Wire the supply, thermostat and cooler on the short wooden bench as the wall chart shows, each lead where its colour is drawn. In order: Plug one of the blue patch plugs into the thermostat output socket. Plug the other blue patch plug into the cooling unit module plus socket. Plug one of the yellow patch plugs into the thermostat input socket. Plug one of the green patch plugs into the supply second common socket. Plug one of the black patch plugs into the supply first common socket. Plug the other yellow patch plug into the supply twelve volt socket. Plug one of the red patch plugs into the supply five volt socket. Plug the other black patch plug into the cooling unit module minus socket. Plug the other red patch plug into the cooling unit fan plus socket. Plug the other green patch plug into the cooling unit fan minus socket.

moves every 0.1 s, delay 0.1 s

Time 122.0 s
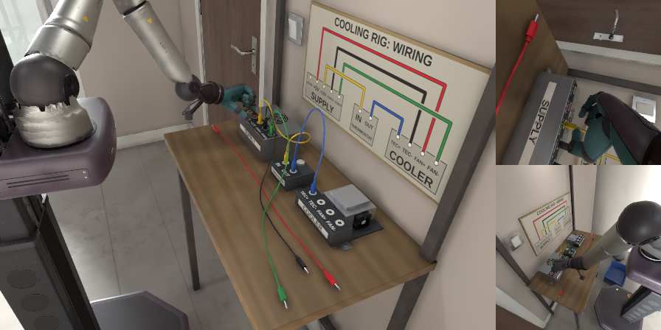C535 R503638513581556481525497597013t517527606i517567608m507544574r490540566l479539560e415529493

R475498505512510517500
R475500504513511518500
R476501505513511518500
R476503505513511518500
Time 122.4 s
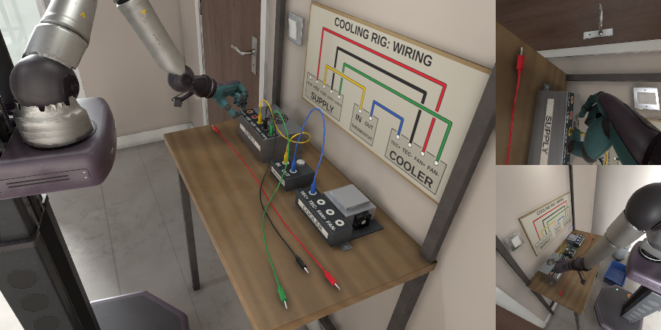C535 R494639515565573482538489592013t517527606i517567608m507544574r490540566l479539560e416522487

R477504504513511518500
R477506503513511518500
R477507503512511519500
R478507504513510519500
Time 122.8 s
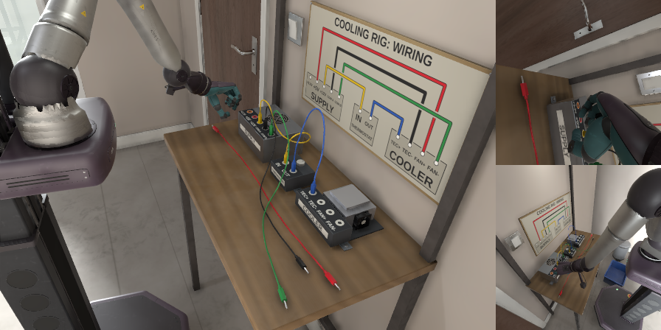C535 R486641517547588487552485584013t517527606i517567608m507544574r490540566l479539560e420517483

R479508505513511519500
R480510506513511518500
R481512508513511518500
R483514509513510518500
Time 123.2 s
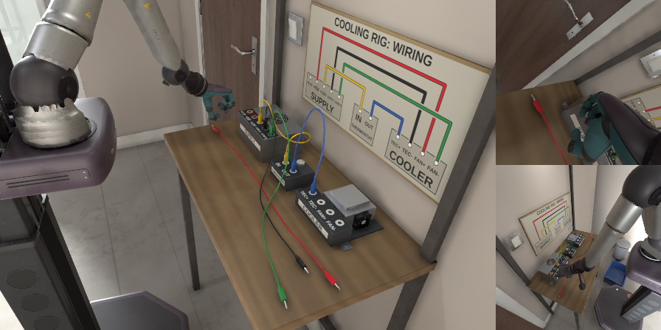C535 R478645520526597496565486574013t517527606i517567608m507544574r490540566l479539560e427516479

R486515511513511518500
R489516511513511518500
R491518512513511518500
R493519512513510518500
